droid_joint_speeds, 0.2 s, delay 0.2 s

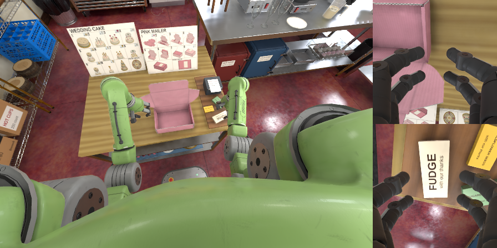R joints 20 -20 67 50 42 -120 4, 473 -319 864, 0 0 -100, 96 29 0, 64, tips 18 -40 147, 18 40 147, -18 40 147, -18 -40 147. L joints -3 -28 73 75 60 -141 -32, 489 168 983, 17 -11 -98, 4 99 -10, 27, tips 18 22 146, 18 -21 146, -18 -21 146, -18 21 146. Torso joints 769. Base. Camera 114 11 1593, 40 -9 -91, -19 -98 2

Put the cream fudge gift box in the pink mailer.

[0.02, 0.03, -0.04, -0.01, -0.02, 0.03, -0.04, 0.49, 0.000, 0.000, 0.000, 0.000, 0.000, 0.000, 0.000, 0.000, 0.000, 0.000, 0.000, 0.000, -0.03, 0.02, -0.03, 0.00, -0.03, 0.03, 0.00, 0.77, 0.000, 0.000, 0.000, 0.000, 0.000, 0.000, 0.000, 0.000, 0.000, 0.000, 0.000, 0.000, 0.000, 0.000, 0.000, 0.00]
